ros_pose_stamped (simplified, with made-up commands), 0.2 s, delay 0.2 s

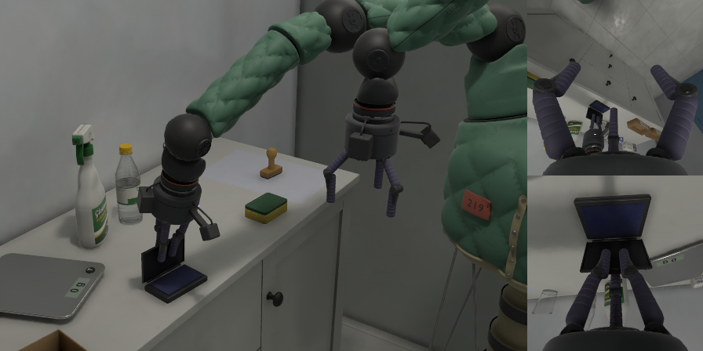R 743 -268 64, 11 -24 -97, 69 72 -10, 16. L 495 -18 208, 0 0 -100, 0 100 0, 102. Camera 1171 713 708, -50 -76 -42, -84 54 2
right_pose: {position: {x: 0.7430, y: -0.2679, z: 0.0642}, orientation: {x: 0.365, y: 0.922, z: -0.092, w: 0.095}}
right_gripper: {position: 0.0162}
left_pose: {position: {x: 0.4950, y: -0.0184, z: 0.2077}, orientation: {x: 0.000, y: -1.000, z: -0.001, w: 0.001}}
left_gripper: {position: 0.1020}

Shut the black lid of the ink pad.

right_pose: {position: {x: 0.7358, y: -0.2429, z: 0.0644}, orientation: {x: 0.352, y: 0.911, z: -0.160, w: 0.143}}
right_gripper: {position: 0.0076}
left_pose: {position: {x: 0.4949, y: -0.0181, z: 0.2079}, orientation: {x: 0.000, y: -1.000, z: 0.000, w: 0.001}}
